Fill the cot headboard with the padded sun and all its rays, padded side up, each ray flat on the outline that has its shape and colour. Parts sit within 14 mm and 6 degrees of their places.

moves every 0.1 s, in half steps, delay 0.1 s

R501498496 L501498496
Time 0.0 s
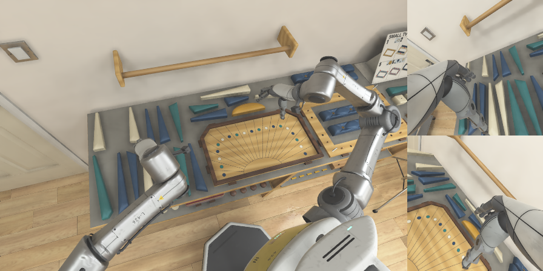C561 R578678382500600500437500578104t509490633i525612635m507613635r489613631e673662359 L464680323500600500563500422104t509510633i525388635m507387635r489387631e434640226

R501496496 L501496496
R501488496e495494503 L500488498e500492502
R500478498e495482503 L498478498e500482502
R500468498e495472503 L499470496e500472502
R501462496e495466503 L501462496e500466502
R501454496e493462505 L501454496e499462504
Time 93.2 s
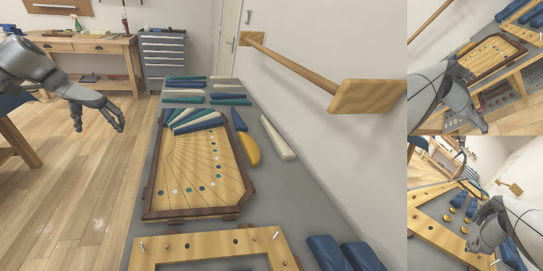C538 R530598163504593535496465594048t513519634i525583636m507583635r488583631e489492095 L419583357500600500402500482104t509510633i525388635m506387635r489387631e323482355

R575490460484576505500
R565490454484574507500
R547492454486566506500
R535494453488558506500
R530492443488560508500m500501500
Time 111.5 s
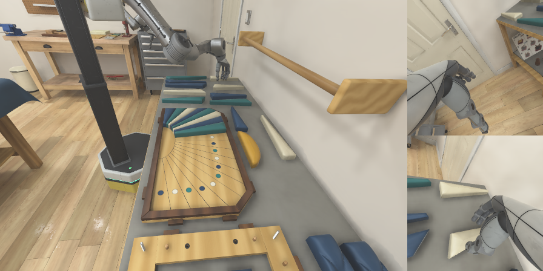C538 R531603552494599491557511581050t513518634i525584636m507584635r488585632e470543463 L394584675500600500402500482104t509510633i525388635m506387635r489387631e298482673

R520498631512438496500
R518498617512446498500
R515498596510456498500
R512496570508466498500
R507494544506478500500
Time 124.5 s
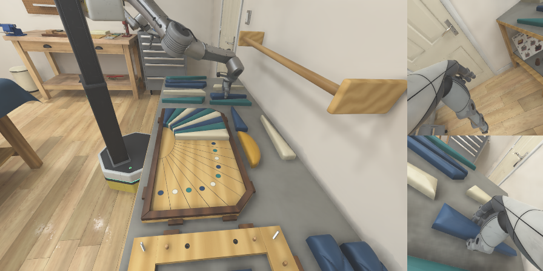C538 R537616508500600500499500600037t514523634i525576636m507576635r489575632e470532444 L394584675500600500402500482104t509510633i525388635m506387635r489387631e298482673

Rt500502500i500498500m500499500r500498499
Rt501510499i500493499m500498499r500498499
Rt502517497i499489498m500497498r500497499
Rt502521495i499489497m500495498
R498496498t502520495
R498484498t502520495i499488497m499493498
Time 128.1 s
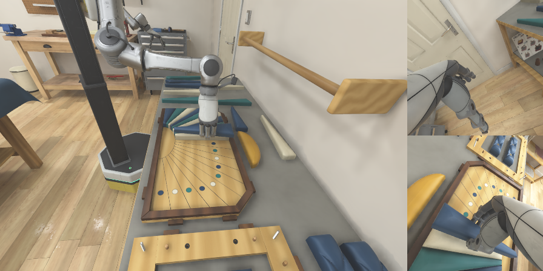C538 R508600385503592539493539408034t514523634i525574636m507574636r489574631e422536412 L395583675500600500402500482104t509510633i525388635m506387635r489387631e299482673

R496500494500504500500t501520495
Rt501520495
Rt501520495
R496502500498498500500t501520495
R496514500t501520495
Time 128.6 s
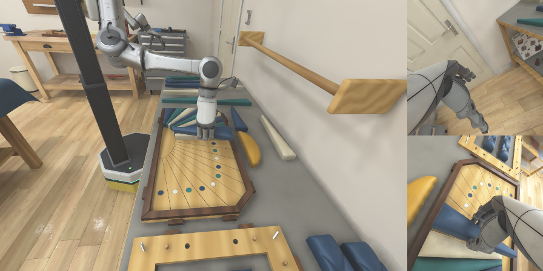C538 R508601383505592539487540409034t514523634i525574636m507574636r489574631e422536412 L395583675500600500402500482104t509510633i525388635m506387635r489387631e299482673

R496528500498496498500t500515497i499491498m500496499
R498536498t500505499i500497499m500498499r500499500
R498536500t500501500i500499500m500499500r500499500
R500532502t500501500r500499500
R500524502t500501500i500501500m500501500r500501500
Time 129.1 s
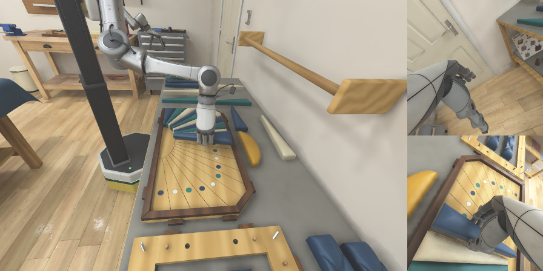C538 R507608383505592538489539408036t514522634i525574636m507574636r489574631e423539414 L395583675500600500402500482104t509510633i525388635m506387635r489387631e299482673

R502514500t500501500r500502500
R500508500t500499500i500503500m500503500r500504500
Rt499495499i500508499m500508499r500507500
R498498500t499493499i499509499m500509499r500507500
R498494500t499496500i499506500m500506500r500505500
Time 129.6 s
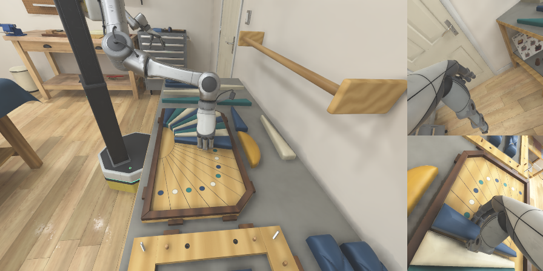C538 R508612383505592538489538408042t513520634i525578636m507578636r489578631e424540416 L395583675500600500402500482104t509510633i525388635m506387635r489387631e299482673

R498494500504502500500t500500501
R500494500506506500500t500503500i500499500r500501500
R502492500508510500500
R502492502508510500500m499499500
R504494504506508500500
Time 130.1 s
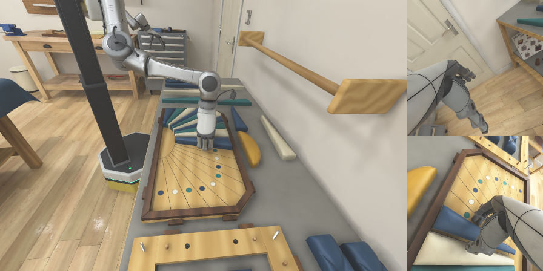C538 R508611384507591541486542410049t513518634i525583635m507584636r489583631e425540416 L394583675500600500402500482104t509510633i525388635m506387635r489387631e299482673

R504496508
R504496512
R502496510
R502498508
hold
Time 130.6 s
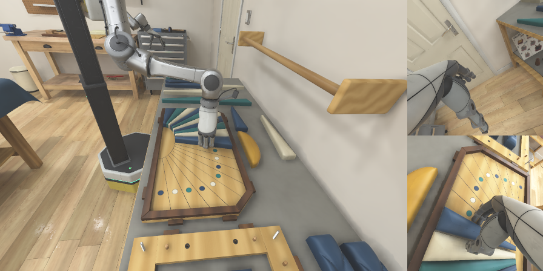C538 R510610386508590543483544412048t513518634i525583635m506583636r489583631e426540417 L395583675500600500402500482104t509510633i525388635m506387635r489387631e299482673

hold
hold
R498482498
R500464500
R507452520498498500500
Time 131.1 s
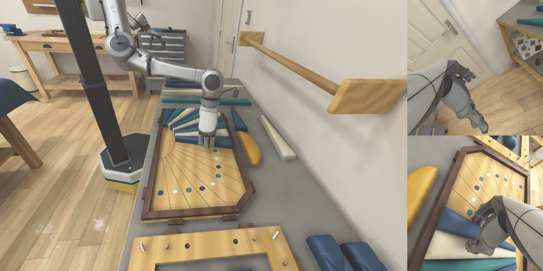C538 R510609386508590543483544412048t513518634i525583635m506583636r489583631e426540416 L395583675500600500402500482104t509510633i525388635m506387635r489387631e299482673

R518452547494496500500
R531466583490494502500e514508512
R544486613486494502500e529518529
R550498628484492503500e543526543
R550502632484492503500e552528552
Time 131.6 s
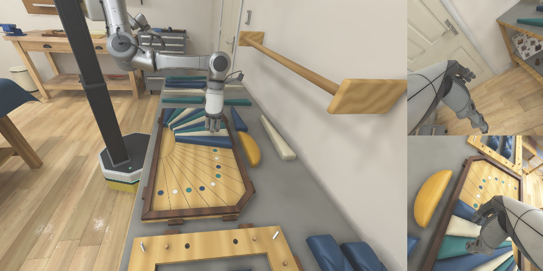C538 R517600402506593536485537408048t513518634i525583635m506583636r489583631e428541418 L394583675500600500402500482104t509510633i525388635m506387635r489387631e299482673

R548504633486492502500e558526560
R548502633486492500500e562522566
R548504633484492501500e566520574
R550504632484492501500e571516580
R550504630484492501500
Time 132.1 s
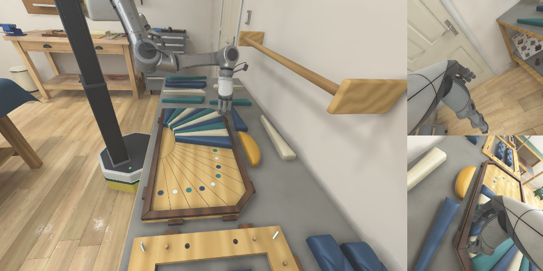C538 R530601437502598522491522403048t513518634i525583635m506583636r489583631e444548435 L394583675500600500402500482104t509510633i525388635m506387635r489387631e298482673

R548504631486492500500
R548504631486492500500
R544504625486492500500
R540502609486492500500e557488592
R533500589488494498500e547484579
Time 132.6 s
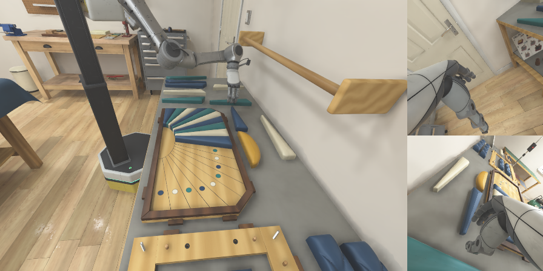C538 R544603471500600507498507400048t513518634i525583635m506583636r489583631e461549460 L395584675500600500402500482104t509510633i525388635m506387635r489387631e298482673

R522500563492496498500
R513500542
R507500522500498500500
hold
hold
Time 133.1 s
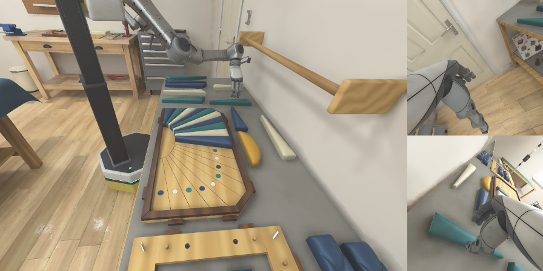C538 R550603487500600500502500400048t513518634i525583635m506583636r489583631e469547474 L394584675500600500402500482104t509510633i525388635m506387635r489387631e298482673

hold
hold
hold
R500500496
hold
hold
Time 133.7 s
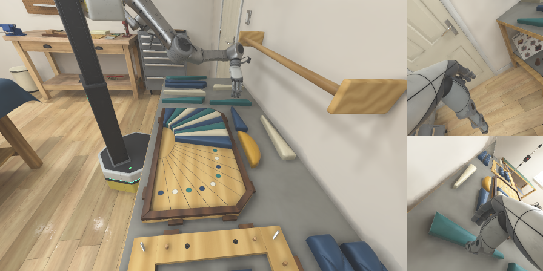C538 R550604487500600500502500400048t513518634i525583635m506583636r489583631e469547474 L394584675500600500402500482104t509510633i525388635m506387635r489387631e298482673

hold
R498510500t500502500i500499500m500499500
R498524500t500506500i500497500m500498500r500497500
R498538500t500502500m500497500
R498544498t500502500i500499500m500498500r500495500
R498542498t500508499i500496500m500496499r500494500
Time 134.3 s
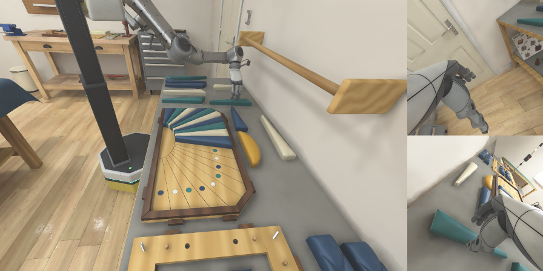C538 R550608487500600500502500400043t514522634i525580635m506581635r489581631e469547476 L394584675500600500402500482104t509510633i525388635m506387635r489387631e298482673

R498534498t500502500i500498500m500497500r500498500
R498520498t500503500i500496500m500495500r500496500
R498508498t499497500i500501500m500496500r500495500
Rm500495500
Rt500505500i500498500m501500500r500499500
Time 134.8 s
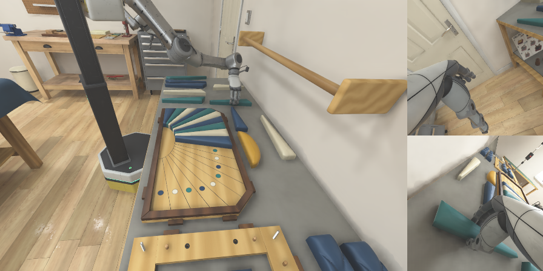C538 R550616487500600500502500400036t514524634i525577635m506576635r489575631e469548479 L394584675500600500402500482104t509510633i525388635m506387635r489387631e298482673

Rt501513498i500493499m500499499r500498499
Rt502520496i499490498m500497498r500497499
Rt501517496m500494498
Rt501517496i499490498m500493498
R498496498t501517496
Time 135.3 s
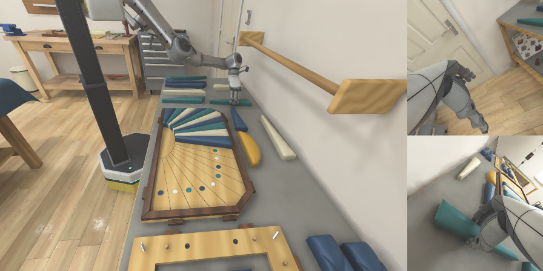C538 R550616487500600500502500400033t515526634i524576635m506575635r489574631e469548479 L394584675500600500402500482104t509510633i525388635m506387635r489387631e298482673

R498482498t501517496
R498464496t501517496
R494444488t501518496
R489434470502502500500t501518496e499494456
R476448431506506500500t501518496e482500429
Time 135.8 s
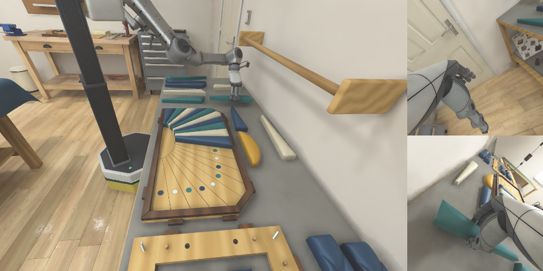C538 R549608485501600501502501400033t515526634i525575635m506574635r489573631e468548475 L394584675500600500402500482104t509510633i525388635m506387635r489387631e298482673

R460472391512510502500t501518496e461506405
R452488369514512502500t501518496e447508398
R450492364514510502500t501518495e443502400
R450494364514510500500t500518495e441496406
R450494364514512500500t500518496m500495499e439492412
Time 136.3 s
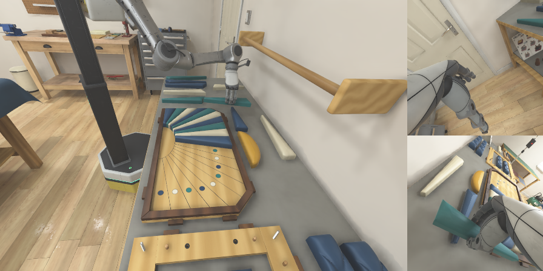C538 R538602456501599511494511401033t515526634i525575635m506574635r489573631e456549451 L394583675500600500402500482104t509510633i525388635m506387635r489387631e298482673

R450494366512512500500t500518496e439488420
R450494364512510500500t500518496e440484426
R450496364512510500500t500518495e442480432
R448496364512512498500t500518495e444478436
R448496366512512498500t500518495e448476442
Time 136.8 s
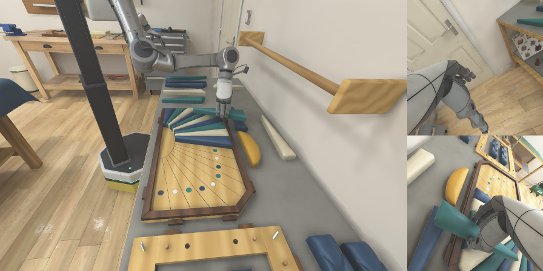C538 R525601421504597524484524404033t515526634i525575635m506574635r489573631e440546429 L394583675500600500402500482104t509510633i525388635m506387635r489387631e298482673

R450496366512510498500t500517495m500494498e454474449
R450498368512510498500t500517495e461472455
R450500374512512496500t500517496e467470459
R456498389510510496500t500518496
R463496407508508498500t500518496
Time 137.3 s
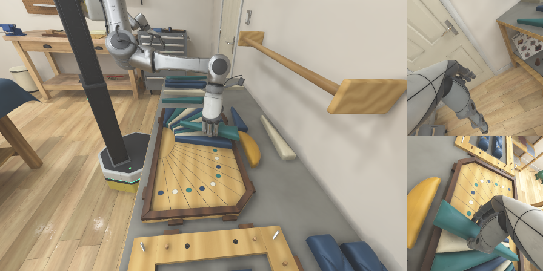C538 R512601386510593535475536410033t515526634i525575635m507574635r489573631e428539416 L395583675500600500402500482104t509510633i525388635m506387635r489387631e298482673

R474498433504506498500t500518496
R481498455502504498500t500518495
R489498478t500518495
Rt500518495
Rt499518496
